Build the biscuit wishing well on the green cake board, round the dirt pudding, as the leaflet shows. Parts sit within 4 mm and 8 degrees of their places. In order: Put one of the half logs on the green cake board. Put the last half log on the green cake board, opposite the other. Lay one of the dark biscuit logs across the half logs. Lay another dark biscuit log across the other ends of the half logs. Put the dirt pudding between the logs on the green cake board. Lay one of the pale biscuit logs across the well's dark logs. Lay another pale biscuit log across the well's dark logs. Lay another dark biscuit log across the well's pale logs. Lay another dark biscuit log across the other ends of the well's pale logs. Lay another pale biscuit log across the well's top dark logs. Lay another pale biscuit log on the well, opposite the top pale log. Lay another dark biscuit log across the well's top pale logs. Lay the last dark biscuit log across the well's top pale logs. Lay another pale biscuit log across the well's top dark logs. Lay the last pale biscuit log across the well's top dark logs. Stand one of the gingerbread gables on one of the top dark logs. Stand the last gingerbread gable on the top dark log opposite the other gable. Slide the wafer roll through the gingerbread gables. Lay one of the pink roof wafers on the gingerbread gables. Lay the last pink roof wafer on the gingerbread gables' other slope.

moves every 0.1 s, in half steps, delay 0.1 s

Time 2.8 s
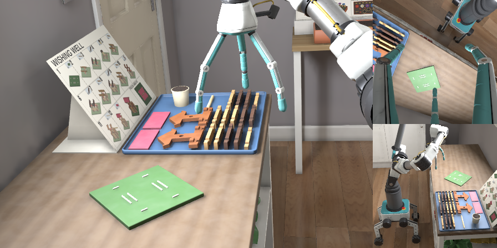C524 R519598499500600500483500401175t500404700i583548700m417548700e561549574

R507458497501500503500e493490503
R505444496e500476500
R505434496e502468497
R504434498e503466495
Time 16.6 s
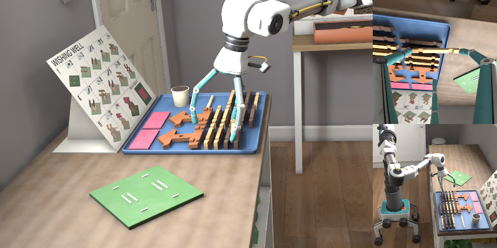C524 R504633548474597502447487416128t500426699i565541699m447530701e604563589

R407492403500470500500e384550460
R405494402501470503500e387546452
R406494400501470503500e388540445
R406494400501470503500e391532440
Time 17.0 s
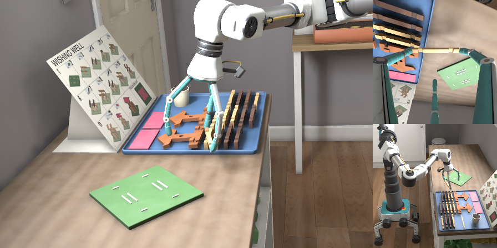C524 R489632533475597497462488408128t500426699i566540699m447530701e584572583

R408494401500468500500
R408494401500468500500
R408494401500468500500
R406494400501470503500
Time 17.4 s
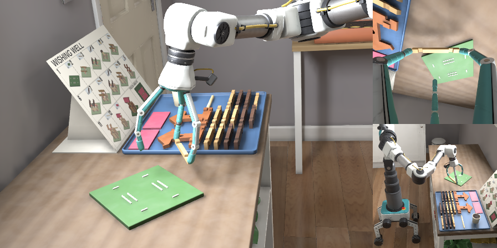C524 R473631516476597493479488403128t500426699i566540699m447530701e565577572

R406494400501470503500
R408496401501468503500
R411502403499470502500
R423512415499474502500
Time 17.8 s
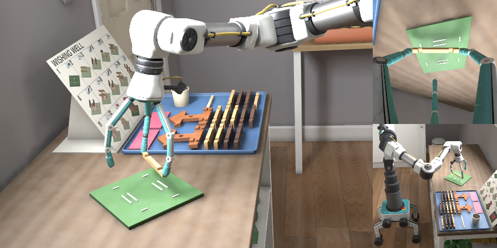C524 R457631500477597489496488401128t500426699i566540699m447530701e549578558

R438524429502478501500
R460526454
R480524476501492503500
R494514491
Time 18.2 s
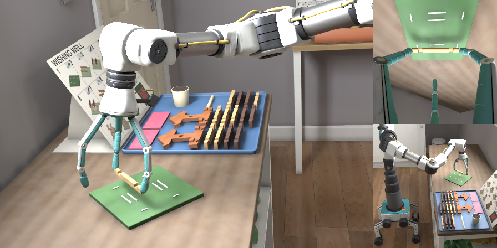C524 R446634488479597486510488401128t500426699i566540699m447530701e538577545

hold
hold
R502500497
R502498497
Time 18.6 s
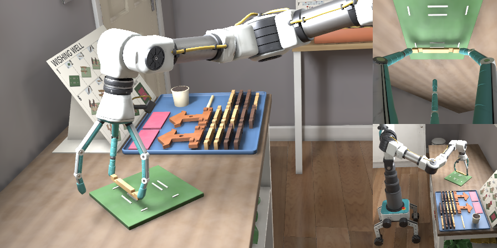C524 R445636487479597485511488401128t500426699i566540699m447530701e538578545

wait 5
R502500497501500498500
R502504497502500497500
R503508495504500493500
R504512493505498491500
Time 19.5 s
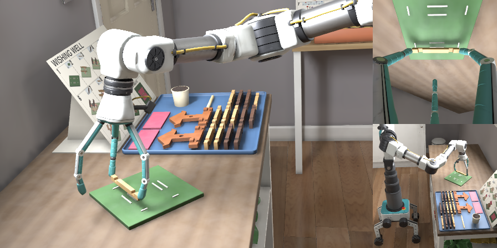C524 R445637487479597486511488401128t500426699i566540699m447530701e538578544

R506510494
R505508496503500495500
R505508496
R502510497
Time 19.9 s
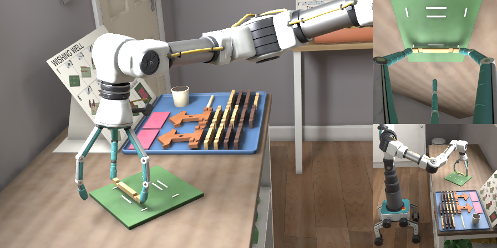C524 R445639486483598488511489401128t500426699i566540699m447530701e536578542

R502512497
R501510498
hold
hold
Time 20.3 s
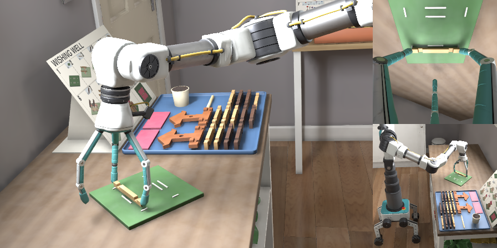C524 R446641486484598488511490401128t500426699i566540699m447530701e536579541

hold
hold
hold
hold
R503498499
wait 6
R502498497
hold
hold
R502500497
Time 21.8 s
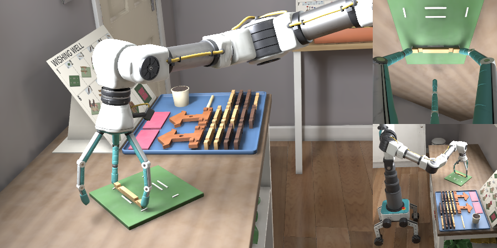C524 R446642486484598488511490401128t500426699i566540699m447530701e536579541

R502504497
R502506497
hold
hold
hold
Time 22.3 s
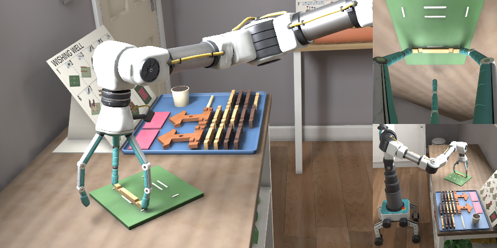C524 R446642486484598488511490401128t500426699i566540699m447530701e536580541

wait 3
R501502498
hold
R501504498
R501504498t500507501i492489502
Rt500502500i497496501
Rt500499500i501500500
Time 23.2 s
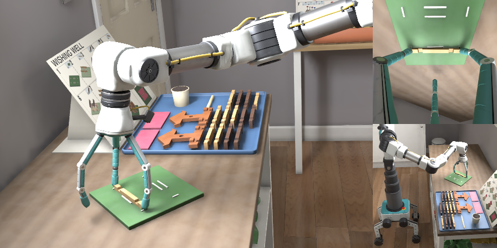C524 R446643486484598488511489401129t500426699i566540699m447530701e536580541

Rt500499500i501500500m499501500
Rt500498500i502501500m498501500
Rt500498500i502501500m497502500
Rt500495500i505502500m492504500
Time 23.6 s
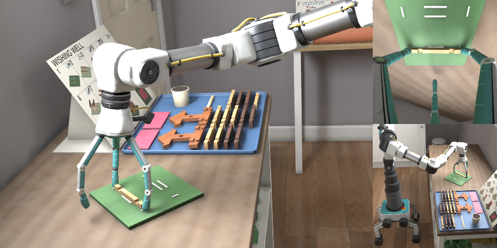C524 R446644486484598488511490401133t500424699i568542699m446531701e536580541

Rt500490500i507502500m484509499
Rt500491500i504501500m486508499
Rt500498500i500499500
Rt500503500i497498500m497502499
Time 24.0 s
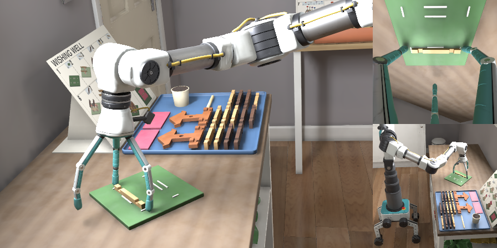C524 R446644486484598488511490401156t500413699i575544699m430540700e537580541

hold
Ri499499500
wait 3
R500498500
R499498502
hold
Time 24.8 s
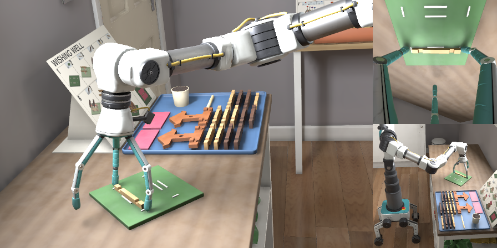C524 R445644486484598488511490401153t500417699i572542699m428541700e537580541

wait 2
R502496497
R505496496i499499501
Ri499498501
Ri500499501
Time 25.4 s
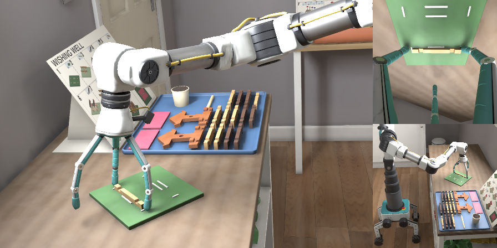C524 R445643486484598488511490401153t500417699i572542700m428541700e537580541

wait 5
R501498498
hold
R500498500i500500499
hold
hold
hold
hold
R502498497
hold
hold
hold
hold
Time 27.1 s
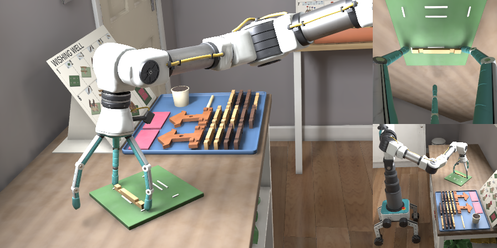C524 R445644486484598488511490401153t500417699i573542699m428541700e537580541

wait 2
R499494494
R497492493
R496490495
R496494500
R498496503
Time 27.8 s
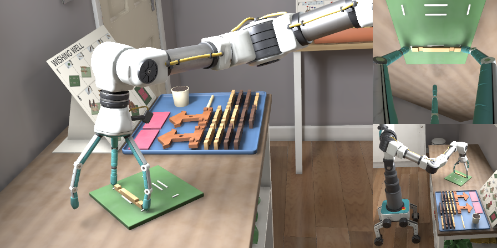C524 R445643486484598488511490401153t500417699i572542699m428541700e536580540

hold
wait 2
R502498497
R503498495
hold
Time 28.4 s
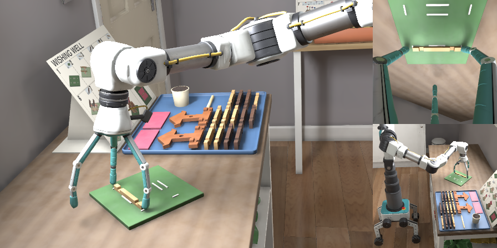C524 R444643486484598488511490401153t500417699i573542699m428541700e536580540

hold
hold
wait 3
R504484500
R509472508e501484514
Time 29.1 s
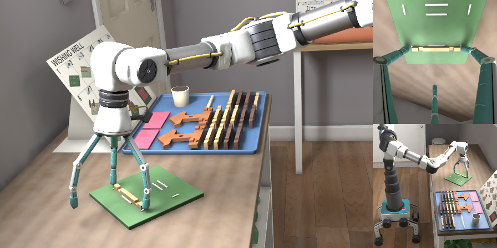C524 R445643486484598488511490401153t500417699i573542699m428541700e536580540

R520458529502504501500
R535456554500510500500t500503501i497498501m502499500
R551462581499514502500t500505501i494497502m504497501
R562472601499518502500t500509501i489493502m510494502
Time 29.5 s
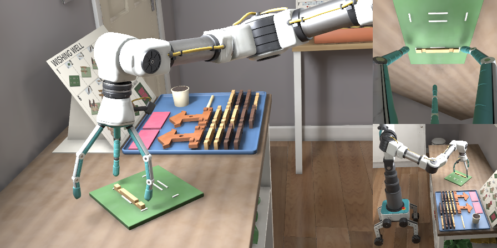C524 R447638490483598489509490401152t500418699i572542699m429541700e538577545

R569482613500518500500t500501500i499499500m501499500
R572488617500520500500t500497500i503502499m497502499
R572490617500520500500t500496499
R572492617500520500500
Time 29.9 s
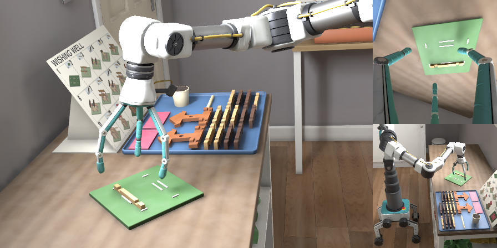C524 R457634508481598490499490401143t500422700i567539700m433539700e550577560

R572492617500520500500e596482577
R572494617500520500500e596474573
R573492618500520500500e601472569
R573492618500520500500
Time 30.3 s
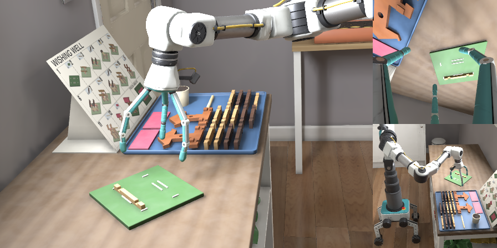C524 R469634528479598492488490401146t500420699i569540700m431540700e566575573

R573492618500518500500
R571492618502518501500
R571492618501520503500
R573492618499520502500
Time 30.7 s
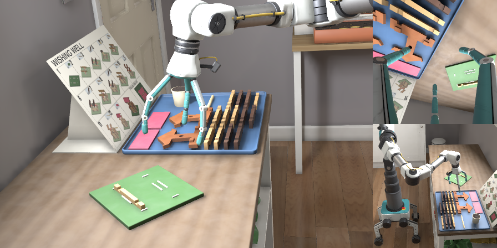C524 R480633548478597495477489403146t500420699i569540700m431540700e583570583

R573492618500520500500
R573492618500520500500
R573492615500520500500
R573492615501520503500
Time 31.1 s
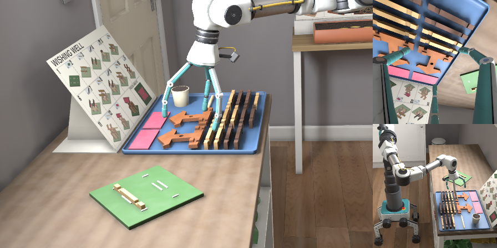C524 R492632568477597497466489407146t500420699i569540700m431540700e599563588

R573490615501520503500
R574492616502520501500
R574492616500518500500
R574492616500518500500
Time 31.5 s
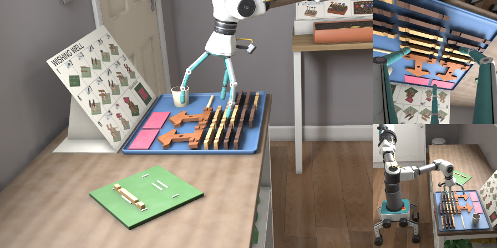C524 R504631587475597500456488411146t500420699i569540700m431540700e614555591

R574490616499520502500
R574490616501520503500
R574494616502520501500
R572500612502518501500
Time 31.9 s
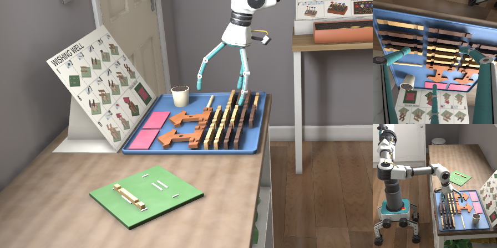C524 R516630607475597502446488417146t500420699i569540700m431540700e624546590

R565510601500518500500
R555520583500514500500
R538526554500510500500
R522524530502506501500
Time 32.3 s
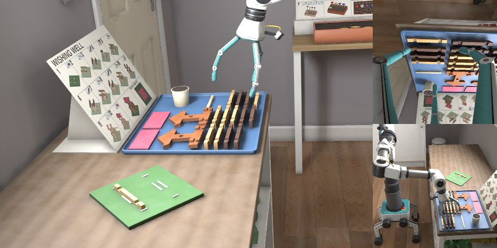C524 R526632624475597504438487422146t500420699i569540700m431540700e630542589

R510516511
hold
hold
hold
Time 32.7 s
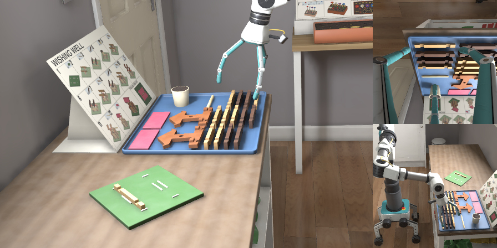C524 R529635629474597505436487424146t500420699i569540700m431540700e630541589

hold
hold
hold
R500496496
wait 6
R498508496
R497518498
R497532498498500499500
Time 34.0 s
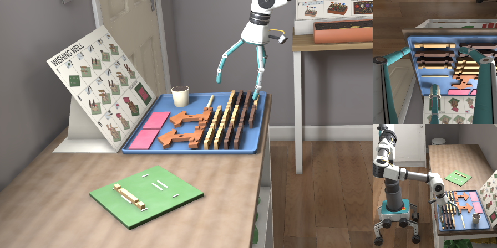C524 R529636628474597505436487424146t500420699i569540700m431540700e630541589

R499538497
R501536498
R502528497
hold
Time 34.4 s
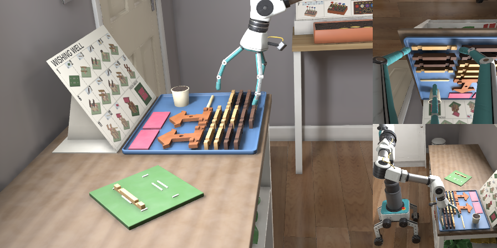C524 R528642628475597504436487424146t500420699i569540700m431540700e628544590

R502504497
hold
Rt500503500i499499499m502499499
Rt500509500i494496499m507496499
